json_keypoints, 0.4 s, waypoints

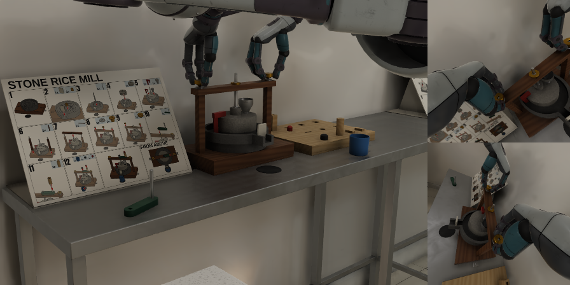R 739 -129 239, 0 0 -100, 49 87 0, 20, tips 21 37 153, 34 77 154, 9 77 154. L 736 122 244, 1 2 -100, -99 15 0, 19, tips 22 -38 153, 34 -76 155, 9 -79 155. Base. Camera -373 957 419, 76 -60 -25, -62 -78 0
{"right": {"points": [739.6, -129.2, 358.8, 729.3, -146.3, 238.7, 749.3, -111.3, 238.8], "thumb": [20.6, 36.7, 152.6], "index": [33.6, 77.4, 154.5], "middle": [8.7, 77.3, 153.7]}, "left": {"points": [735.1, 119.8, 363.6, 716.6, 124.8, 243.6, 755.3, 119.0, 243.7], "thumb": [22.0, -37.9, 153.1], "index": [34.0, -76.2, 154.7], "middle": [8.7, -78.8, 154.6]}, "base": [0.0, 0.0, 0.000]}

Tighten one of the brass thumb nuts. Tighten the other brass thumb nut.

{"right": {"points": [738.3, -128.9, 358.8, 728.0, -134.8, 238.7, 750.5, -123.2, 238.9], "thumb": [23.5, 52.5, 148.6], "index": [32.0, 69.0, 152.1], "middle": [8.4, 70.4, 150.9]}, "left": {"points": [735.3, 123.7, 363.6, 727.1, 131.6, 243.5, 745.6, 115.2, 243.8], "thumb": [23.0, -54.1, 148.6], "index": [32.6, -68.8, 152.5], "middle": [8.3, -71.3, 151.9]}, "base": [-0.1, -0.1, 0.000]}
